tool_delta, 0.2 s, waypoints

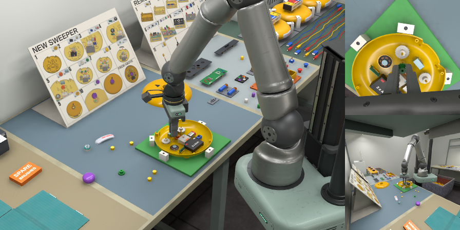R 7 1054 1402, 0 100 1, -27 -1 96, 11. Base. Camera 1112, 0 58 82, 100 0 0

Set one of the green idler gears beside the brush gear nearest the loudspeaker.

R501500510500500500489 B500500500
